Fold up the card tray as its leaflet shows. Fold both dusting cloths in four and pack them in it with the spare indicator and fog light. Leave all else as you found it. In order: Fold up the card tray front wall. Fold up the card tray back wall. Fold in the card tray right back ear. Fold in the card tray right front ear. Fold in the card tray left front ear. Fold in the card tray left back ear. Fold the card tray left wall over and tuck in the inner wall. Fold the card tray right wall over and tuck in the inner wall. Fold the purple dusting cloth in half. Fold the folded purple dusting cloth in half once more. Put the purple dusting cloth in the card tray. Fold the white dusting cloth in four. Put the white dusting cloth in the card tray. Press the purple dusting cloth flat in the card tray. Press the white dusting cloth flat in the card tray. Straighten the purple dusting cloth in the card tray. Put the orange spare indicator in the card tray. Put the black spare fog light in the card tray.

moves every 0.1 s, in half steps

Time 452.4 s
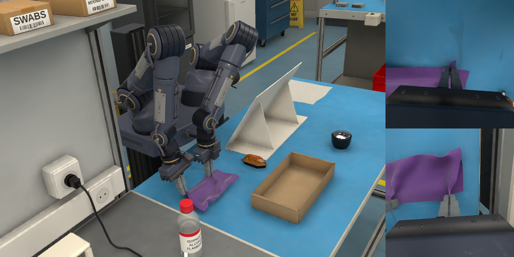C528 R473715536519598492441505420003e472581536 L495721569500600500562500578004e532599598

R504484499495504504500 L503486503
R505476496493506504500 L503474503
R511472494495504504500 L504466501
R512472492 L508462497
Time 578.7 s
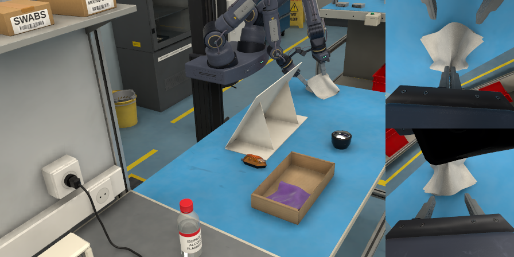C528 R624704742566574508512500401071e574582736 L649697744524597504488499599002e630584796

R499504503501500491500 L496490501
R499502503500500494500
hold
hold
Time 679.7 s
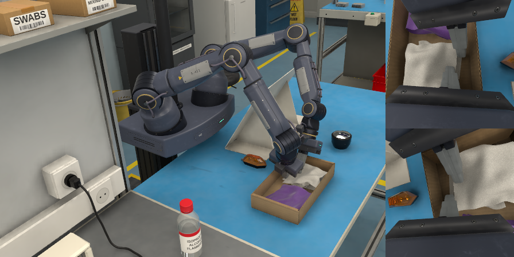C528 R564719557509589545570527433000e523606565 L576719560469585457427507568000e589617644

hold
hold
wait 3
R496502493
R497504491
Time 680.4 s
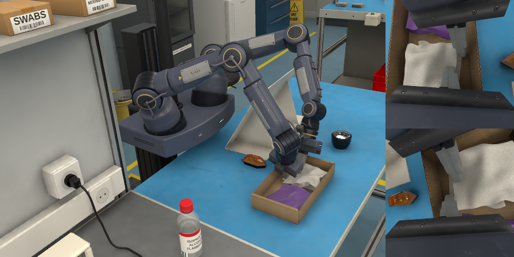C528 R564719557509589545570527433000e523606565 L576719560469585457427507568000e589617644

R496504489
R496502489
R498504488
R498504488
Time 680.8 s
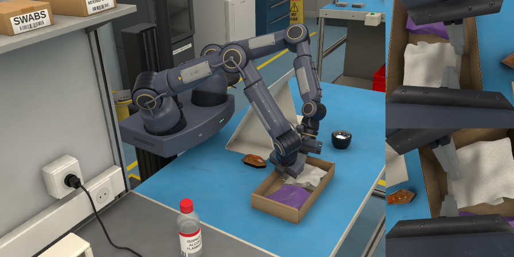C528 R564719555509589545570527433000e523607564 L576719560469585457427507568000e589617644

R498502488
R499502490
R499504492
R501502496
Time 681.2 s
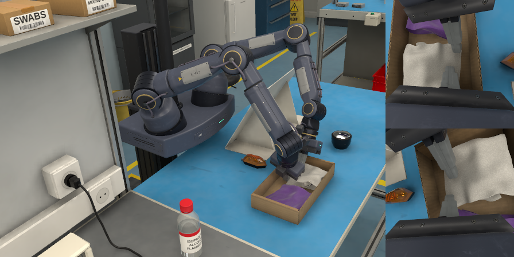C528 R565719553509589545569527433000e524608563 L576719560469585457427507568000e589617644

R499502496
R499502496
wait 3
R497504499
hold
R497502499 L500498500
hold
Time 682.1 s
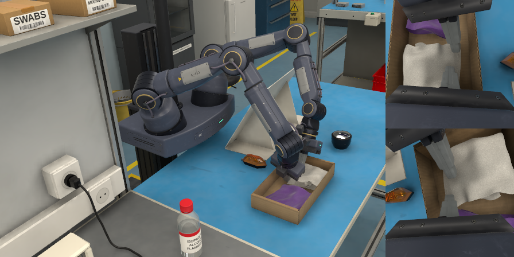C528 R565720553509589545570527433000e524608563 L576719560469585457427507568000e589617644

R497498499 L498494501
R497496499 L499488503
R497492499 L497484503501500502500
R498488501497500499500 L495484504
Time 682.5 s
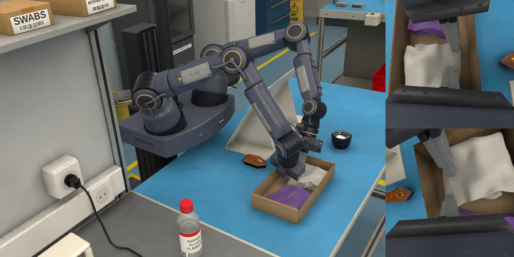C528 R565719553509589545569527433000e523607563 L576717560468585458427507568000e589616645

R498486501 L489490506503498503500
R497488499 L486494509506496506500
R498490494 L483498512507496508500
R499492492 L483498512505496509500
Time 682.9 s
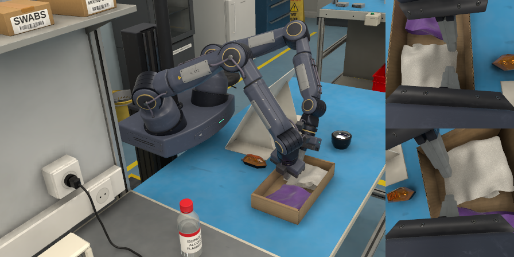C528 R565717552509589544570526433000e523605564 L574715562466585460425502567000e589615645

R499496492 L485498511504496507500
R499498492 L488498508506496506500
R498500494 L489500506504496505500
R499498496 L493500504
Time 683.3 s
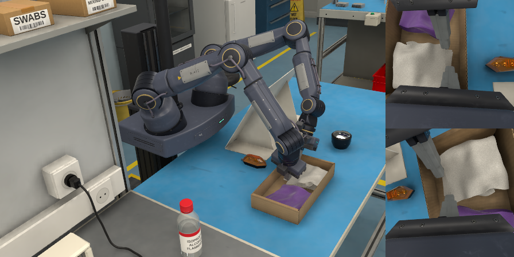C528 R565716551509589544570526433000e523606563 L572715564463585462424496565000e589614646

R497498499
R497498499 L498498501502500499500
hold
L498498501500500500500
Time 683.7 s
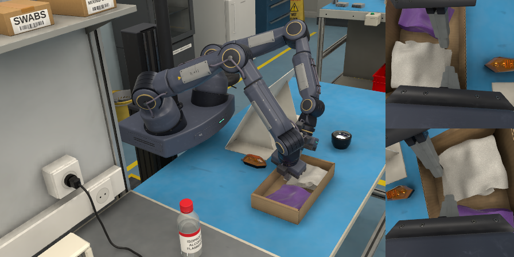C528 R565716550509589544570526433000e523606563 L571715564463585462423495564000e589614645

hold
hold
R498500501 L496498499
R498500501501500497500 L495500498
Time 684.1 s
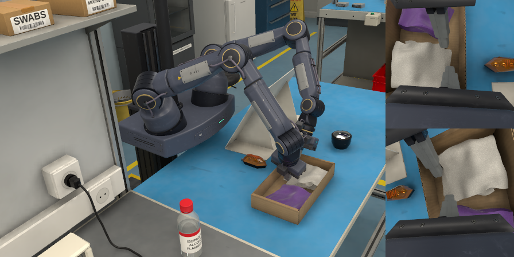C528 R565716550509589544570526433000e523606563 L571715564463585462423495564000e589614646

R500502500504502492500 L494500494499500503500
R499502498505502490500 L493502492497500503500
R499504498505502490500 L490502491495500504500
R500504500506502492500 L490502489494500502500
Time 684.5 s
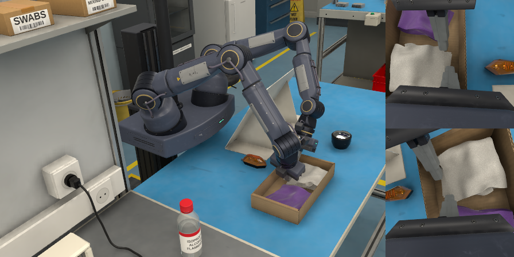C528 R565717550515587546570524433000e522606560 L570716563461583460423495564000e589616646

R498506501 L490504491496498501500
R498506501 L494508494
L496508499498500501500
R498502501 L498504501
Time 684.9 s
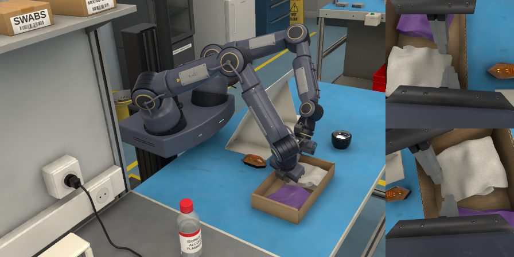C528 R566718550516586548570524433000e522607558 L569718561461582458423495564000e590618645

hold
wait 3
R498500501
hold
R498502501
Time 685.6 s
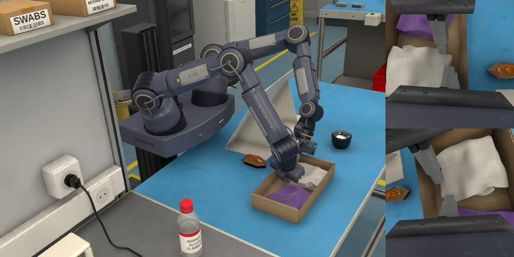C528 R566719550516586548570524433000e522607558 L569718561460582458423495564000e590619645

R498504501
R498504501
R498498501
hold
hold
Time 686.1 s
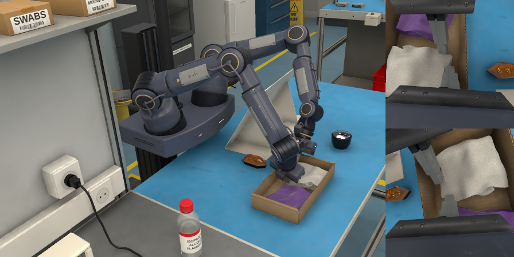C528 R566719550516586548570524433000e522607558 L569718561460582458423495564000e590619645

hold
hold
hold
R498500501
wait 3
R498502501
hold
L498500501
L498502501
L498504501
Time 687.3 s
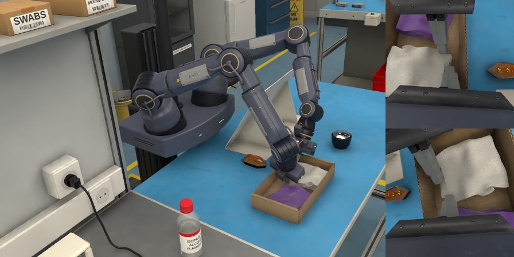C528 R566719550516586548570524433000e522607558 L569718561460582458423495564000e590619645

L498504501
L498502501
L498502501
L498502501
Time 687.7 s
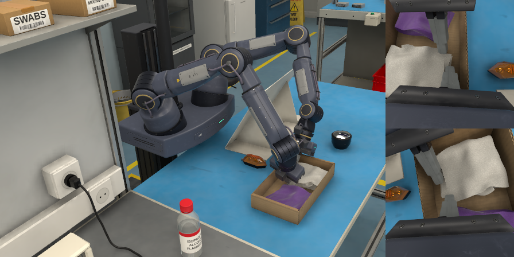C528 R566719550516586548570524433000e522607558 L569719561460582458423495564000e590620645

L498504501
L498498501
L498498501
hold
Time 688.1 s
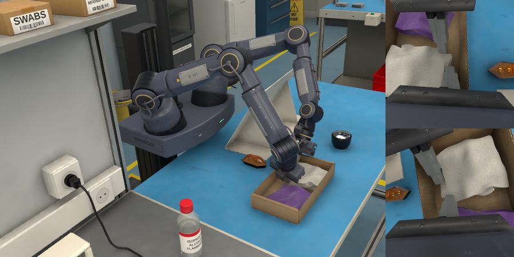C528 R566719550516586548570524433000e522607558 L569719561460582458423495564000e590620645

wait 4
L498502501
hold
L498504501
hold
hold
L497502499
L497502497
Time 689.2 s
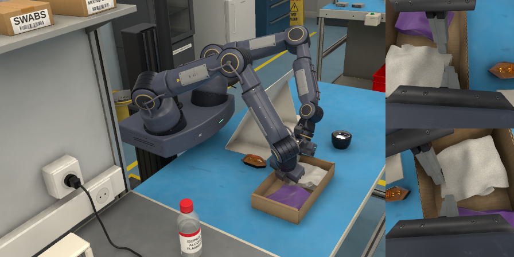C528 R566719550516586548570524433000e522607558 L569719561460582458423496564000e590620645

L496504495
L496504493
L495502491
L493502492
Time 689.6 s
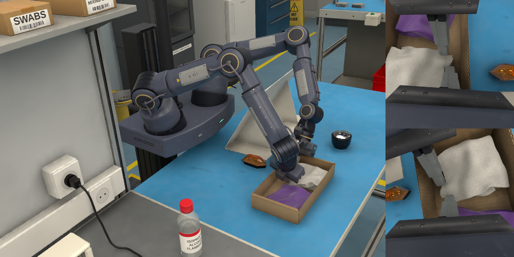C528 R566719550516586548570524433000e522607558 L569719560460582458423496564000e590620644

L493502492
L494504494
L496504493
L496502493
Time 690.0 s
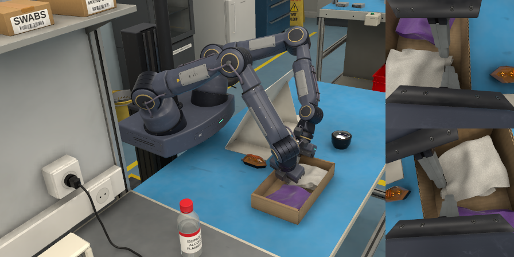C528 R566719550516586548570524433000e522607558 L568719559460582458423496564000e590620643

L496502493
L494504496
hold
hold
R498498501 L496502499
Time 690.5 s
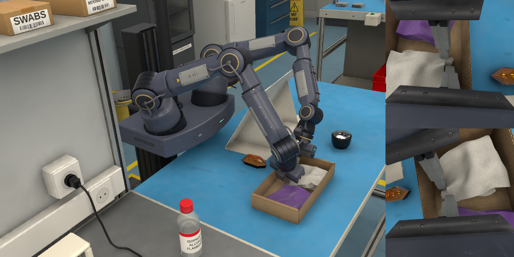C528 R566719550516586548570524433000e522607558 L568719558461582458423496564000e590620642

R498494501 L496500499
R498486501 L496496499
R496478499499500498500 L497490499
R491474492493498498500 L498486501
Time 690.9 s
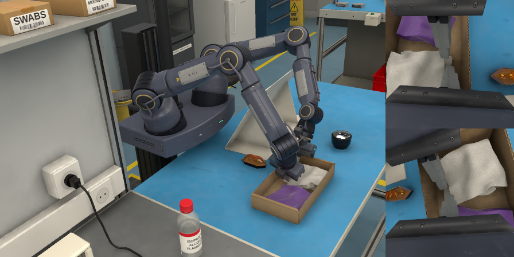C528 R565716549517587547570523433000e521605558 L568718558460582458423495564000e589620642

R490474484487498498500 L498484501
R488480479481500500500 L499484503
R485486474475500500500 L500484500502500499500
R483488470470498500500 L500484500503500497500
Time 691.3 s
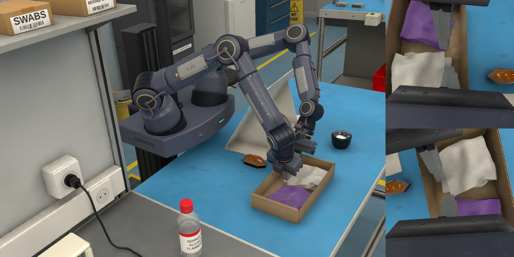C528 R563712545517593533571512431000e520599563 L568715558461582459423495564000e589617643

R483486470472498499500 L501484497504502492500
R483486470473498501500 L501486497507502489500
R483490470476498504500 L501488496508502487500
R483494468480496509500 L502488495508502487500
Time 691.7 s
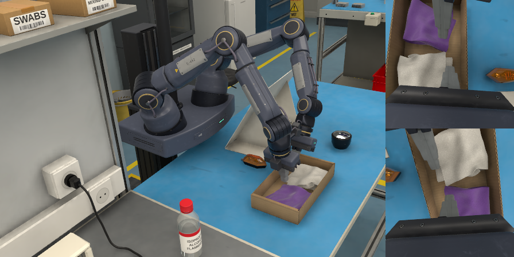C528 R560710538515598516572500431000e519595571 L569712557467587463424498565000e586611639

R480496467483494512500 L504488494508502487500
R481498470485494511500 L504488494509504484500
R481498470486496513500 L503486497509504484500
R484498472487496513500 L501486496508502487500
